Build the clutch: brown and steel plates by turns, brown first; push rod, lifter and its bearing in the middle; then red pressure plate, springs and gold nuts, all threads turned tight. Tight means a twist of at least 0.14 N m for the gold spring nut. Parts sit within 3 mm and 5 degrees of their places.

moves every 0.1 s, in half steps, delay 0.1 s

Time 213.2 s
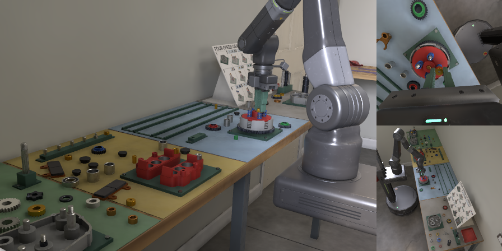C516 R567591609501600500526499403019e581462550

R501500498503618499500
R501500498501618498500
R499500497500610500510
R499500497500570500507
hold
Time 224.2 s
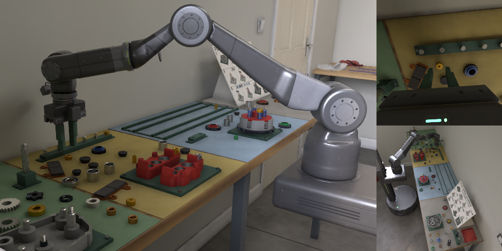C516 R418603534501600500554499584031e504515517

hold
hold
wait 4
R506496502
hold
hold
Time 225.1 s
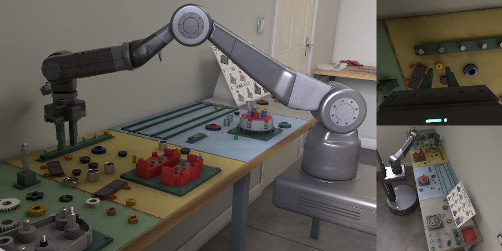C516 R418603534501600500554499584031e504514517

hold
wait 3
R502514501499500502500
R502532501
R502538501499500502500
R501530498
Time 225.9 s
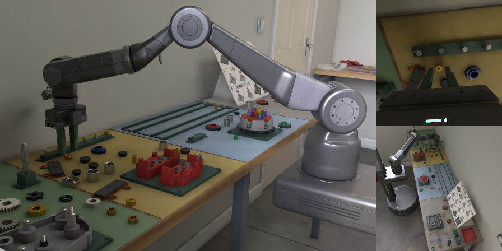C516 R418610534500600500554500584031e503516517

R503516499
hold
hold
R502498501500500500469
hold
hold
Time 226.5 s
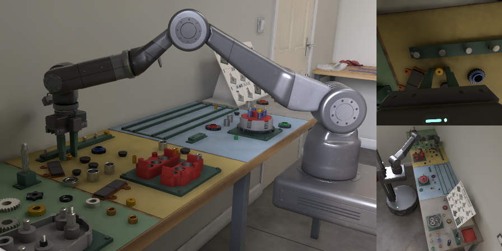C516 R418612534500600500554500584031e502518517

hold
hold
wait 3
R503478499
R504454500
R506424502
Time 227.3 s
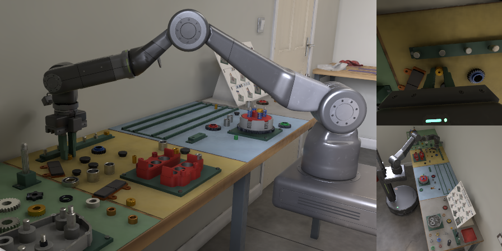C516 R418609534500600500554500584019e503515517

R513408506500496500500
R541422522500482500500
R572452539500468500500
R590474548500460500500
R597486553500458500500
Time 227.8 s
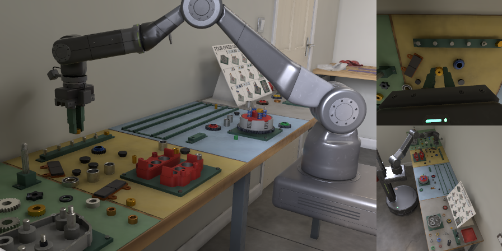C516 R431591542500600500535500594019e515497521

R598492551500456500500
R598494551500456500500
R598492551501456498500
R597492553501458498500
R597492553500458500500
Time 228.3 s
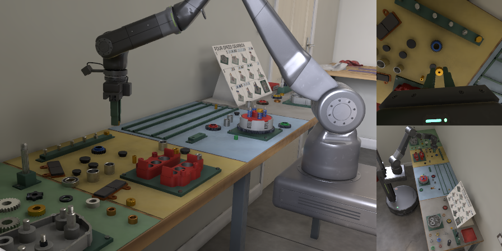C516 R457589556500600500495500600019e531481528

R599492554500456500500
R600492552500456500500
R598494551501456498500
R596494550501456498500
R596492550500456500500
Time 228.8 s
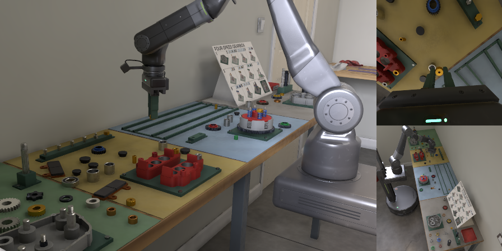C516 R484588571500600499455501589019e546471534

R598492551500456500500
R597492553500456500500
R597494553501456498500
R596494550503456499500
R596492550502456501500
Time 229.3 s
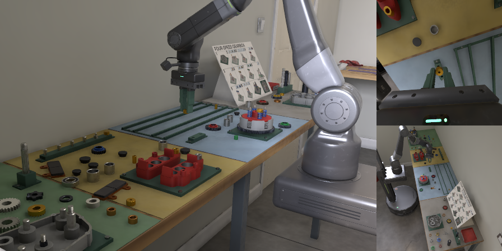C516 R507586584500600499425501566019e560466539

R598492551500456500500
R598492551501456498500
R596494550501456498500
R594494553502456501500
R592496557500456500500
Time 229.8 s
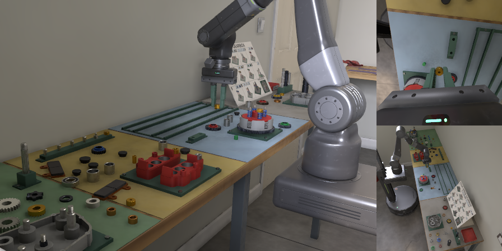C516 R534585598499600499405500530019e573463543

R589498562501456498500
R586502565501458498500
R583504567503458499500
R577506566503460499500
R559504552500468500500
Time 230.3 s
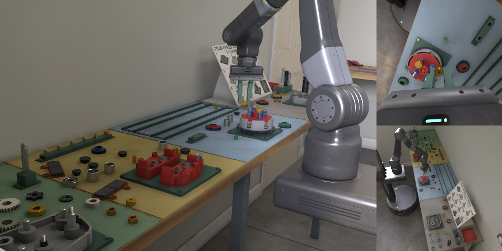C516 R557585616499600499400499490019e579464553

R541502536500478500500
R521500516501488498500
R505498503
hold
hold
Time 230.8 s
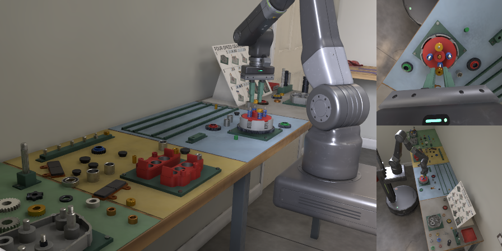C516 R565586623500600499403500476019e580465556

hold
hold
R500500496
R499500494
hold
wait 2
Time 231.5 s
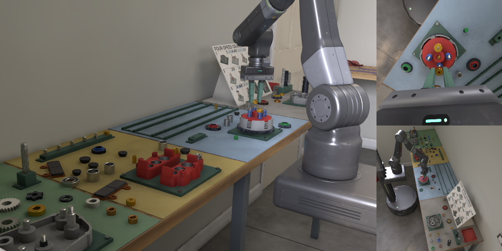C516 R564586623500600499403500476019e580465556

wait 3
R499506497
R499514497502500501500
R499518497
R499516497
R499510497
hold
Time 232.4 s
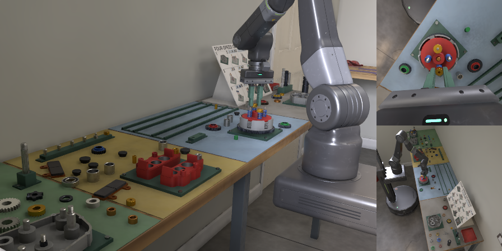C516 R564590623500600500403500476019e579466558

hold
R499500497500550500500
R499500497500600500500
R499500497500616500500
R499500497500616500500
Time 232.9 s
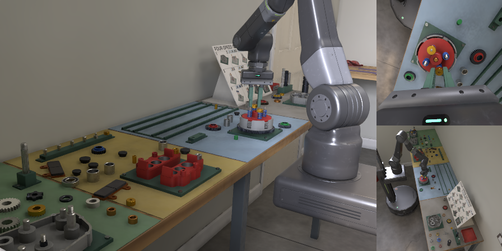C516 R564590623500600500403500524019e579466558

R498500499500618500500
R498500499500618500500
R498500499500618500500
R498500499500618500500
R498500499500618500500
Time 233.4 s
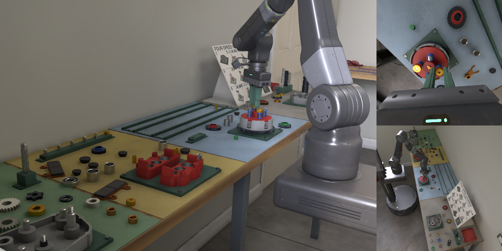C516 R564590623500600501478499598019e579466558

R498500499499618502500
R498500499499618502500
R498500499500618500500
R498500499500618500500
R498500499499620502500
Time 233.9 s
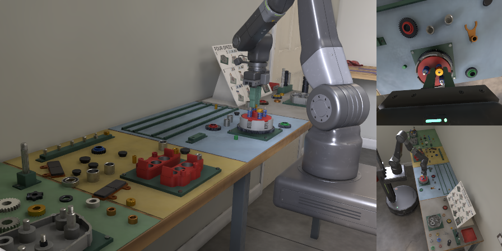C516 R564590623500600500578500562019e579466558

R498500499499620502500
R498500499500618500500
R498500499500618500500
R499500497502618501500
R499500497502618501500
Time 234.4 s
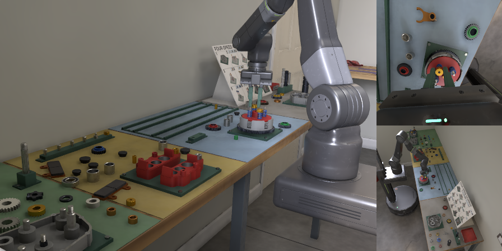C516 R564590623500600500590500457019e579466558

R499500497500618500500
R499500497499618502500
R499500497501618503500
R499500497500618500500
R499500497500618500500
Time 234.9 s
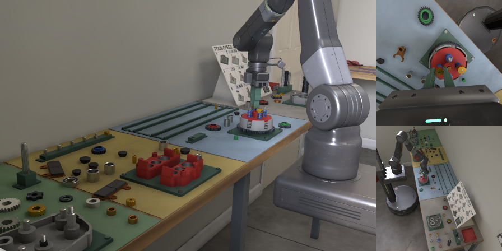C516 R564590623500600500501500400019e579466558

R499500497500618500500
R499500497500610500510
R499500497500570500507
hold
hold
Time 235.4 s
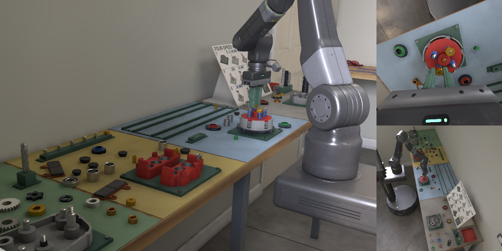C516 R564590623500600500424500435026e579466558

hold
hold
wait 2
R501498498500452500500
R501498498500402500500
R499498497502384501500
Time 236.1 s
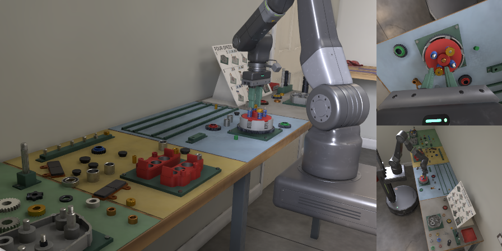C516 R564590623500600500452500412026e579466558

R499498497502382501500
R501498498500380500500
R501498498500380500500
R499500497500382500500
R499498497500382500500
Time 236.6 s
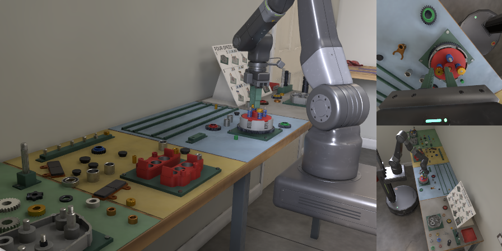C516 R564590623500600500558500419026e579466558

R501498498500382500500
R501498498500382500500
R501500498500382500500
R498498499502382501500
R498498499502382501500
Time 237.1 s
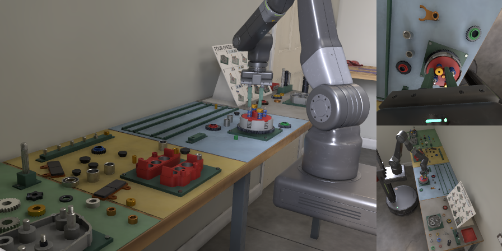C516 R564590623500600500600500506026e579466558

R501498498501382498500
R501500498501382498500
R499498497500382500500
R499498497500382500500
R501498498500382500500
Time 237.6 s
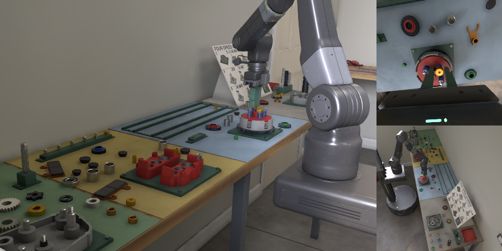C516 R564590623500600500538500592026e579466558

R501500498500382500500
R501498498500382500500
R501498498502382501500
R499498497502382501500
R499498497500382500500
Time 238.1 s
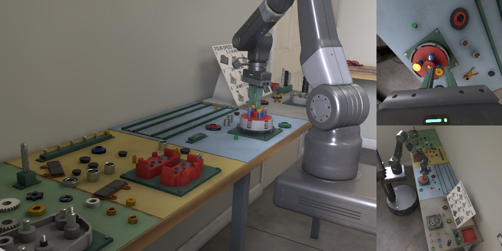C516 R564590623499600500434500575026e579466558

R501498498501382498500
R501500498502382501500
R499498497500390500474
R499498497500432500500
R499498497500476500500
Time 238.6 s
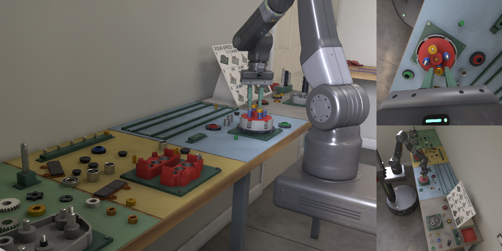C516 R564590623500600500403500477026e579466558

R501500498
hold
hold
R498500499502508501500
R498500499502550501500
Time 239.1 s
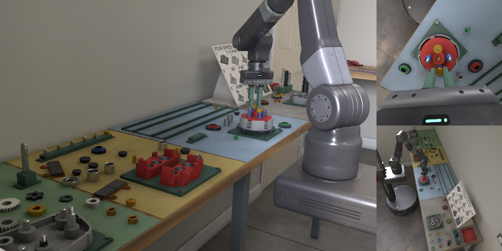C516 R564590623500600500403500477019e579466558

R498500499500594500500
R498500499500614500500
R498500499500618500500
R498500499500620500500
R498500499500620500500
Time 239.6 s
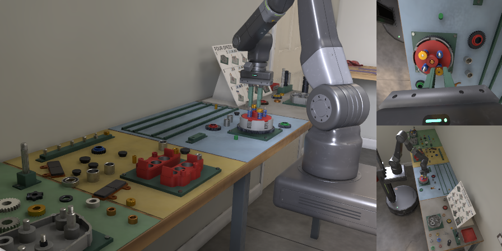C516 R564590623500600500429500571019e579466558

R499500497500620500500
R499500497500620500500
R499500497500620500500
R499500497500618500500
R499500497500618500500
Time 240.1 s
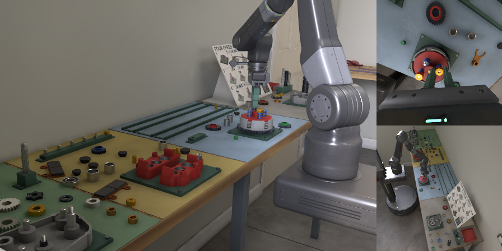C516 R564590623500600500523500597019e579466558

R499500497500618500500
R499500497500618500500
R499500497500618500500
R499500497500618500500
R499500497500618500500
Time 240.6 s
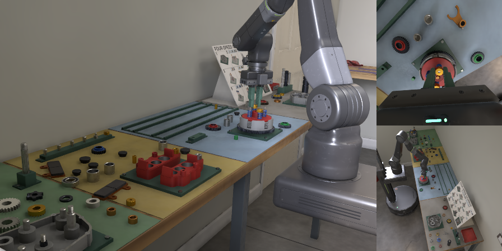C516 R564590623500600500599500511019e579466558

R499500497500618500500
R499500497500618500500
R499500497500618500500
R499500497500620500500
R499500497500620500500
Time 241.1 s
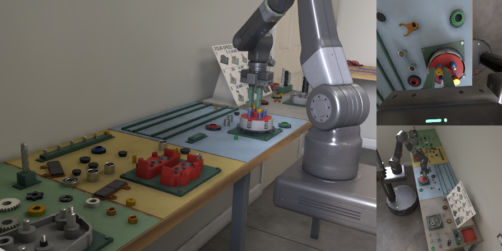C516 R564590623500600500563500422019e579466558

R499500497500618500500
R498500499500618500500
R498500499500618500500
R498500499500618500500
R498500499500610500510
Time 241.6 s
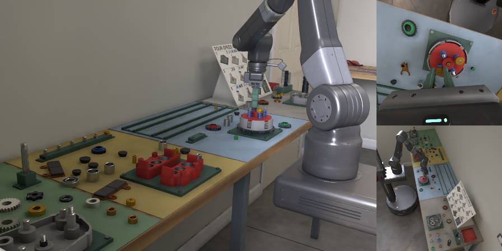C516 R564590623500600500457500410019e579466558

R498500499500568500507
R498498499500524500500
hold
hold
hold
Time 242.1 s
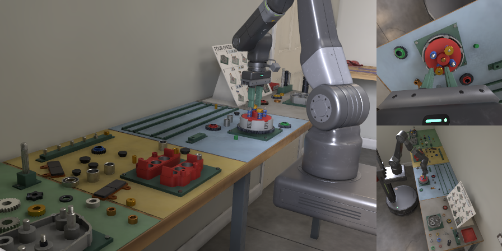C516 R564590623500600500424500435026e579466558

hold
hold
R501500498502450501500
R501500498502400501500
R500498496500384500500
R499498497500382500500
